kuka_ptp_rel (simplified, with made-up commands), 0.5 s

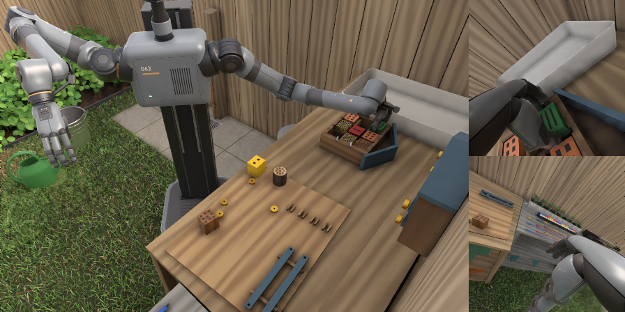R joints 51 126 -33 143 109 -46 28, 451 -260 324, 0 1 -100, 94 34 1, 96, tips 17 -13 122, 29 106 123, 6 107 125, -18 107 121. L joints -16 46 47 80 6 -100 84, 146 809 91, 1 0 -100, 71 -71 1, 49, tips 17 -13 124, 26 -78 125, 6 -78 125, -14 -43 56. Torso joints 630. Base. Camera 1196 232 946, -73 -1 -68, 3 100 -5

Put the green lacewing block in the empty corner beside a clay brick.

L: PTP_REL {A1 0.01, A2 0.02, A3 -0.01, A4 -0.05, A5 0.01, A6 0.02, A7 0.00}
L: GRIP(64.0)
L: SET_thumb({thumb_x -0.8, thumb_y 10.3, thumb_z 0.0})
L: SET_index({index_x 1.2, index_y -11.2, index_z 0.0})
L: SET_middle({middle_x 0.0, middle_y -11.3, middle_z 0.3})
L: SET_ring({ring_x -0.1, ring_y 2.0, ring_z 4.1})
